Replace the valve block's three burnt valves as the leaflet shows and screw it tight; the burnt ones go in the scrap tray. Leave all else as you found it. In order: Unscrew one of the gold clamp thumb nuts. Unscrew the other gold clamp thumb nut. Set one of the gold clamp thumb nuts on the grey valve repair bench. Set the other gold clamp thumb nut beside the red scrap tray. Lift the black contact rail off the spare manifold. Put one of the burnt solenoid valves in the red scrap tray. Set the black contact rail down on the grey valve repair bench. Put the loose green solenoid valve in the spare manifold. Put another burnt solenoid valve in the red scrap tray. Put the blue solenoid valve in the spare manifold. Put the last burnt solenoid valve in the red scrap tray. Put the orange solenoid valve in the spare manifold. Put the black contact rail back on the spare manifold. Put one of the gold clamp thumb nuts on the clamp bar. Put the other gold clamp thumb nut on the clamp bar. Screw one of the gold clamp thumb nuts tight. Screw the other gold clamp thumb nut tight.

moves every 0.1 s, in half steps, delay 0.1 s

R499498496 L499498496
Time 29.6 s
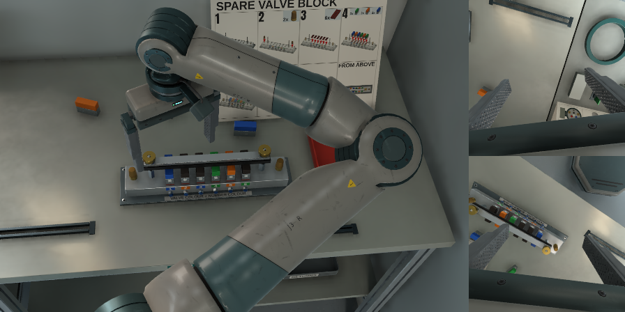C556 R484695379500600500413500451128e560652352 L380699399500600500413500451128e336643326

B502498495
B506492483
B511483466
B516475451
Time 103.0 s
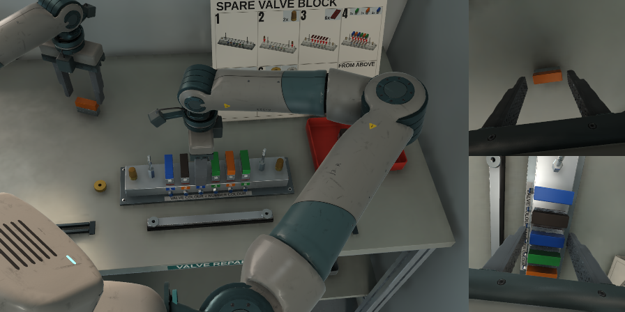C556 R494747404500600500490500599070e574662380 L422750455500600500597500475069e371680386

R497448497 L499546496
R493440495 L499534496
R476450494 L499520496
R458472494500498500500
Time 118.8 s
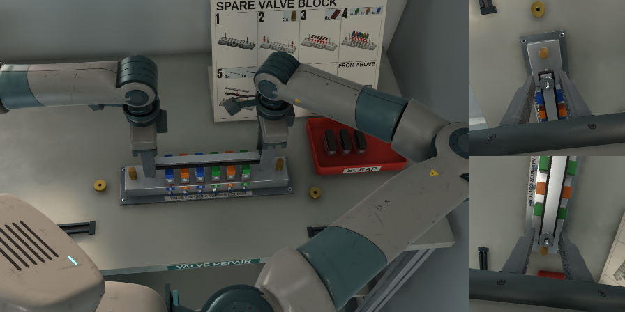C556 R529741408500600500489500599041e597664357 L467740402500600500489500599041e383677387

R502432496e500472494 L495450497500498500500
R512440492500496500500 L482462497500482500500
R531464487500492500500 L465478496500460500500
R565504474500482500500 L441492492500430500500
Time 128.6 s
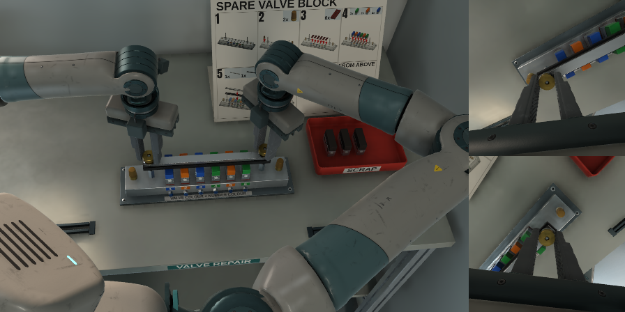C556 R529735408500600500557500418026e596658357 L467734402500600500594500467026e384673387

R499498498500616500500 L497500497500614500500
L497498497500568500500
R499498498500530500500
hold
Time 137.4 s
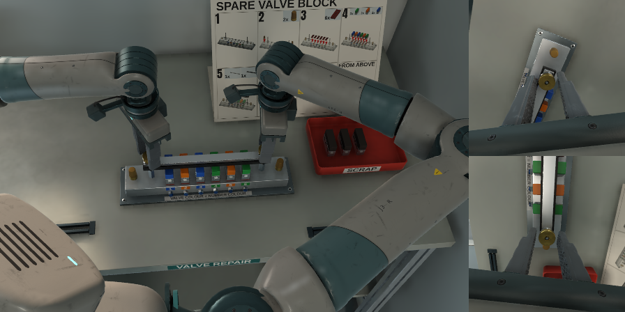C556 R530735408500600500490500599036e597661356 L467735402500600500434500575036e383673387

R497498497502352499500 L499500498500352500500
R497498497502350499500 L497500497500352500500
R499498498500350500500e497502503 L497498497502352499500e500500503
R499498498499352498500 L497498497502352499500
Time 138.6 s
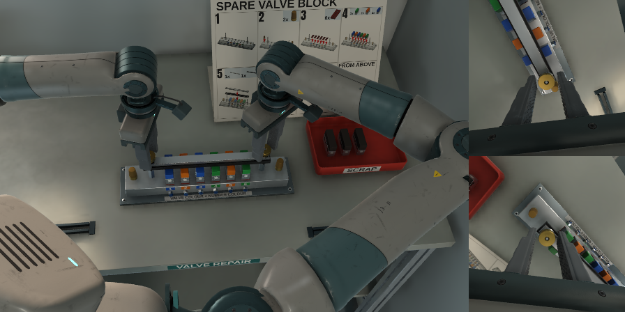C556 R529735408500600500430500429036e597662357 L467735402500600500482500402036e383672387

hold
hold
R497498497500548500481 L499498498502548499481
R497498497500596500500 L499498498502596499500
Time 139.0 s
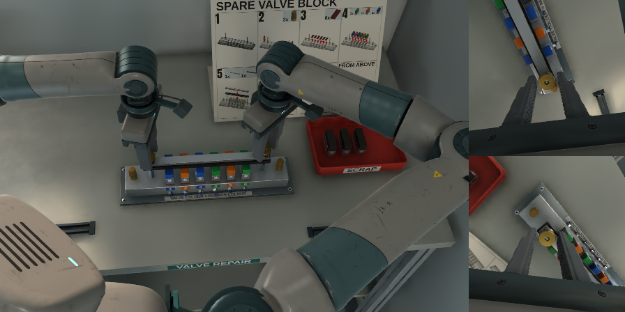C556 R530735408500600500431500428036e597662356 L467735402500600500484500401036e383672387

R497498497500636500500e498498504 L499498498502634499500
R499498498500648500500 L497500497501648502500
R499498498500652500500e495488504 L497500497501652502500
R499498498500654500500 L497500497500654500500
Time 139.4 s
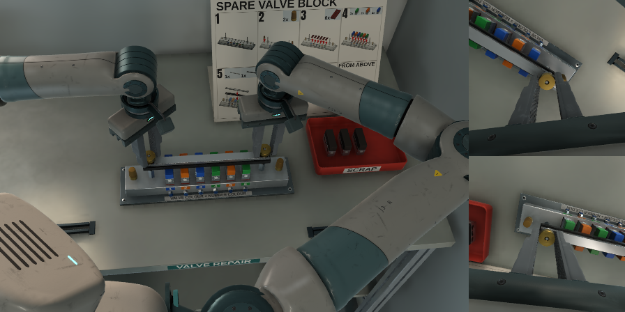C556 R529735408500600500401500490026e597662357 L467735402500600500424500435026e383673387

R499498498500654500500 L497500497500654500500e500502500
R499498498500654500500 L497500497500654500500
R499498498500654500500 L497500497500654500500
R499498498500654500500e498500504 L497500497500654500500
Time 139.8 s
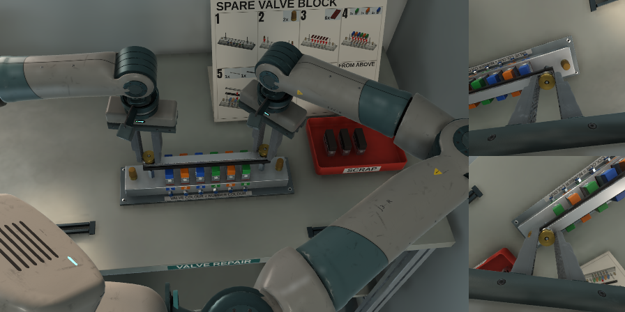C556 R529735408500600500427500568026e597661357 L467735402500600500401500515026e383673387

R500498497500654500500 L497500497500654500500
R500498497500654500500e498494501 L497500497501654502500
R500498497500654500500 L497500497501654502500
R500498497501654502500 L497500497501652502500e503500500
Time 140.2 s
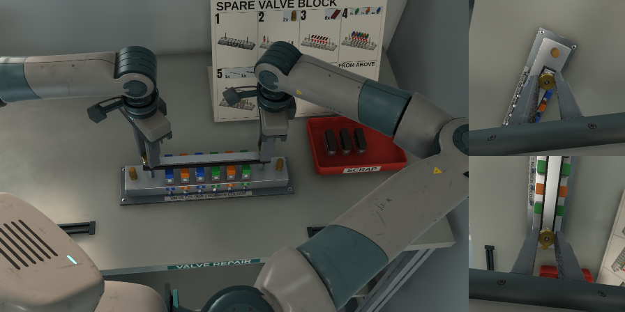C556 R529735408501600500504500600026e597661357 L467735402500600500447500585026e383673387

R500498497501654502500 L497500497501652502500
R500498497501654502500e498496501 L497500497501654502500
R500498497500654500500 L497500497501654502500
R500498497500654500500e497492503 L497500497500654500500
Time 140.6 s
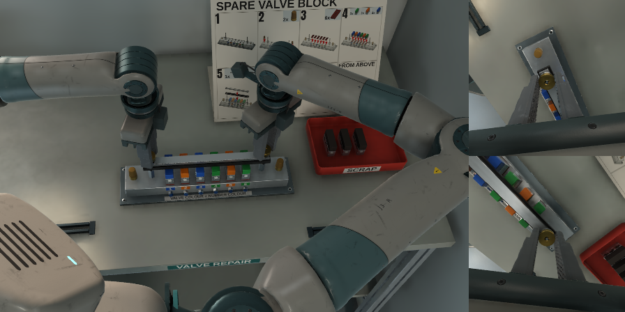C556 R529735408500600500578500563026e597660357 L467735402500600500529500596026e383673387

R499498498500654500500 L497500497500654500500
R499498498500654500500 L497500497500654500500
R497498497500654500500e498494501 L497500497500654500500e500500500
R499498496501654502500 L497500497500654500500
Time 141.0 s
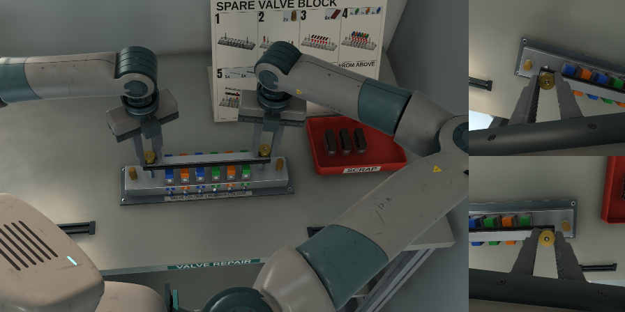C556 R529735408501600500598499482026e596659357 L467735402500600500591500541026e384674387

R499498496501654502500 L497500497500654500500
R497498497501654502500e498496501 L497500497500654500500
R497498497501654502500 L497500497500654500500
R497498497501654502500 L499500498500654500500
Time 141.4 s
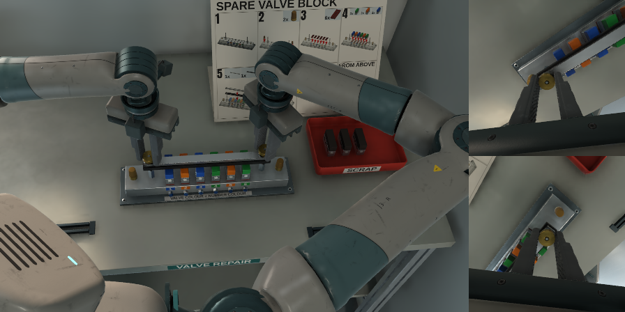C556 R529735408501600500551500414026e596659357 L467735402500600500591500458026e383673387

R497498497501652502500e498496501 L499500498500652500500e500500500
R499498498500620500500 L499500498500620500500
R499498498500572500500 L499500498500572500500
R499498498500532500500 L499500498502532499500
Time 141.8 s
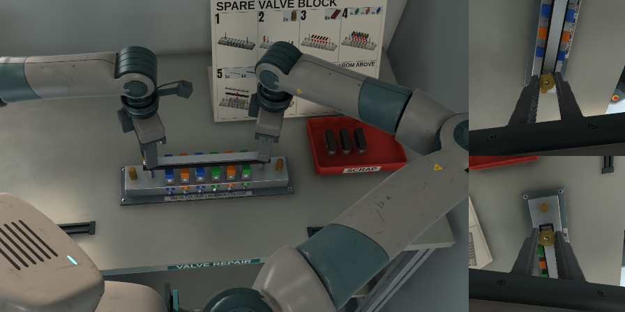C556 R529735408500600500476500403026e596658357 L467735402500600500536500407026e383673387

hold
hold
hold
R499498498500452500510 L497500497500452500510
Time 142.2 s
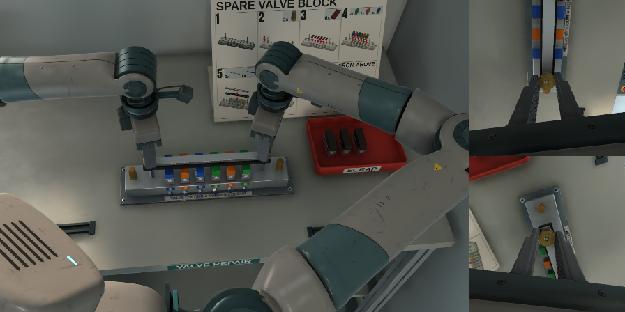C556 R529735408500600500468500405026e596658357 L467735402500600500527500404026e383673387

R499498498500404500500e498500501 L497500497500404500500
R497498497500366500500 L499498498500364500500
R497498497500352500500 L499496498500350500500e504500502
R497498497502348499500 L499496498500348500500
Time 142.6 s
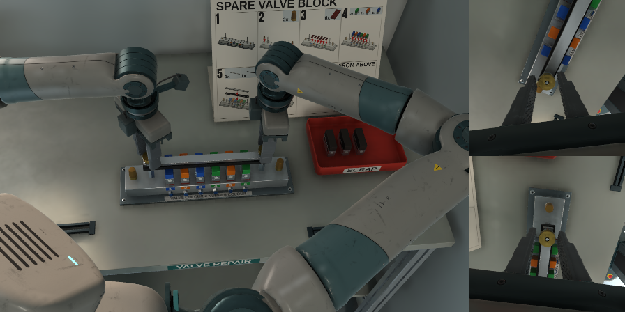C556 R529735408500600500517500401036e596658357 L467735402500600500570500429036e383674387

R499498498502346499500 L497498497500346500500
R499498498500346500500 L499500496500346500500e501500502
R499498498500346500500 L499498498500346500500
R497498497500346500500e498500501 L499498498500346500500
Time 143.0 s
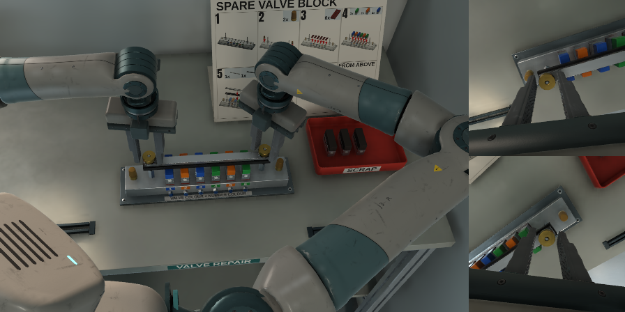C556 R529735408500600500586500448036e596659357 L467735402500600500600500506036e383674387

R499498496500346500500 L499498498500346500500
R499496496500348500500 L497498497500346500500e504500502
R499496498500348500500 L497496497500346500500
R499498498500348500500 L499498498500348500500
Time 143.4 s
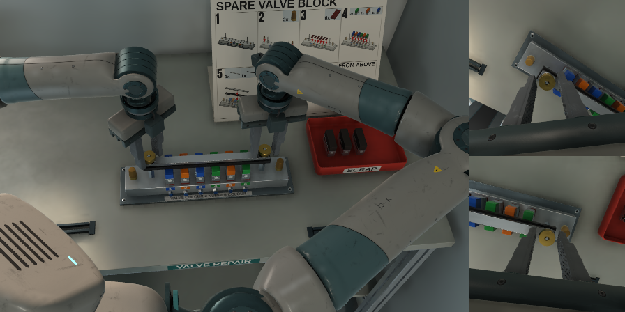C556 R529735408500600500595500531036e596659357 L467735402500600500561500580036e383674387

R499498498502346499500 L500498497500348500500
R499498498502346499500e498504501 L499498498500346500500e503498503
R499496498500346500500 L499498498500346500500
R497498497500346500500 L497498497500346500500
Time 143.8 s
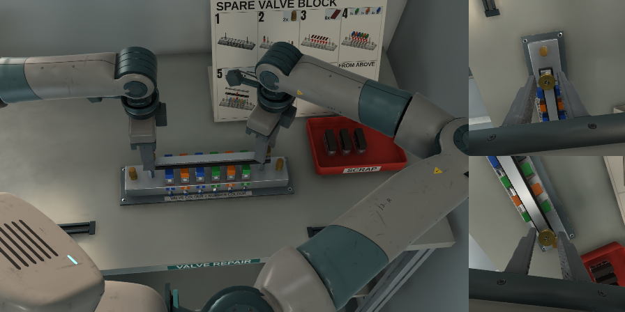C556 R530735408500600500539500592036e597660357 L467735402500600500480500598036e383674387

R497496497500346500500 L497498497500346500500
R497498497500346500500e497506505 L497498497500346500500
R499498498499346498500 L500498497500346500500
R499498498500346497500e497498505 L500498497499346498500e500498500
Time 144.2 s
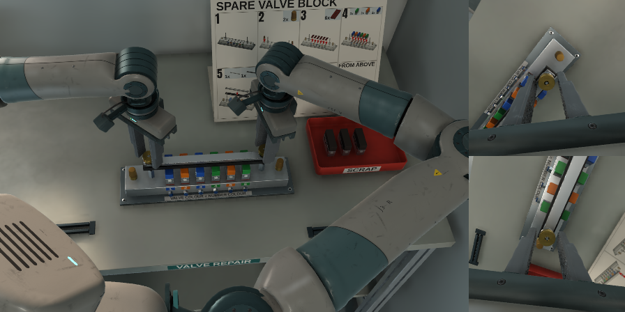C556 R529735408500600500456500590036e597661356 L467735402500600500413500549036e383673387

R499498498502348499500 L499498498500346497500
R497498497500348500500 L497498497502346499500
R497498497500348500500e498502501 L497498497500348500500
R499498498500346500500 L497498497500348500500
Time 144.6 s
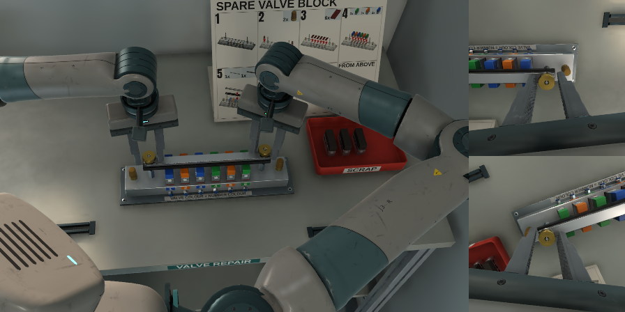C556 R529735408500600500404500526036e597662357 L467735402500600501406500466036e383673387

R499498498502346499500 L499498498499348498500e503500500
R499496498502348499500 L499498498502348499500
R499496496500380497500 L499498498502380499500
R499498496499426498500 L497500497500426500500
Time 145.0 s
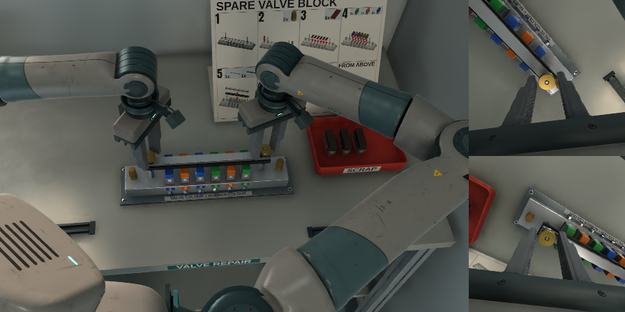C556 R529735408500600500417500445036e597662357 L467735402500600500463500407036e383673387

hold
hold
R499498498
hold
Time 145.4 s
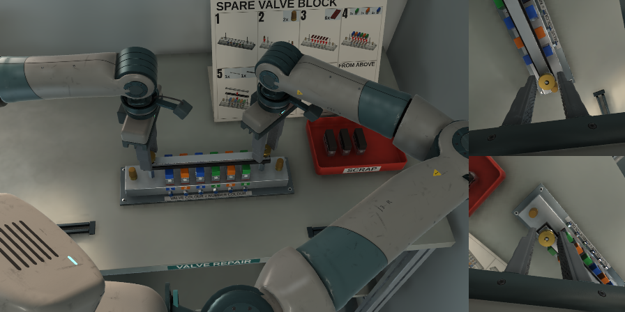C556 R529735408500600500431500428036e597662357 L467735402500600500484500401036e383673387

R499498498500514500480 L500498497502514499481
R499498498501558502500 L500498497502556499500
R499498498503602500500e498498501 L499498496500602500500
R499498498503636500500 L499498496500636500500
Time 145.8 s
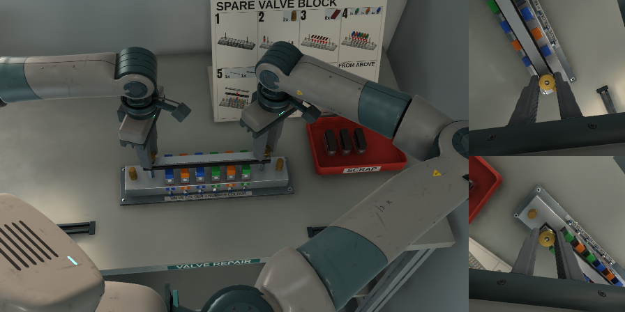C556 R529735408500600500421500439026e597663357 L467735402500600500470500405026e383673387

R499498498500648500500 L499498496500650500500
R499498498500652500500e497492503 L499498496500654500500e503500503
R499498498500654500500 L499498496500654500500
R499498498500654500500 L499498496500654500500
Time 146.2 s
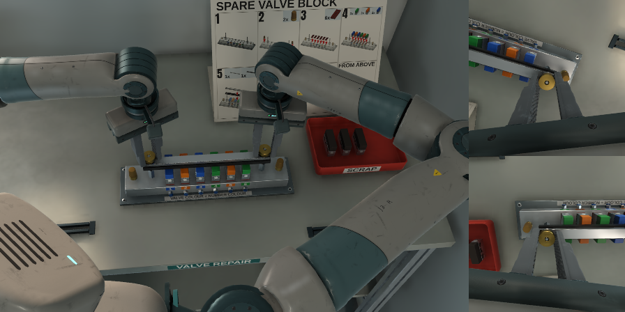C556 R529735408500600500401500516026e597662357 L467735402500600500410500456026e383674387

R499498498501654502500 L499498496500654500500
R499498498501654502500e498496501 L497496497500654500500e503498500
R499498498501654502500 L497496497501654502500
R500498497501654502500 L497496497501654502500
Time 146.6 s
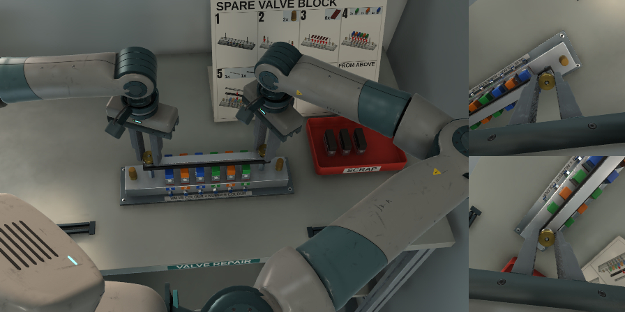C556 R529735408500600500447500585026e597661357 L467735402500600500408500539026e383674387

R500498497501654502500e498498501 L497496497501654502500
R500498497501654502500 L497496497501654502500
R500498497500654500500 L497496497501654502500
R500498497500654500500e497494503 L497496497503654500500
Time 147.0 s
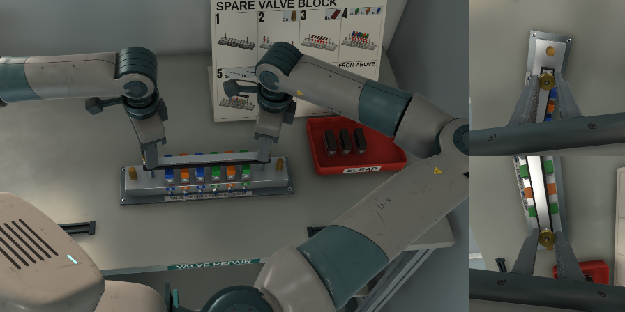C556 R529735408500600500529500596026e597661357 L467735402500600500469500595026e383673387

R500498497500654500500 L497496497503654500500
R500498497500654500500 L497496497503654500500e500496500
R500498497500654500500 L497496497502654499500
R499498496500654500500e497492503 L497496497500656500500
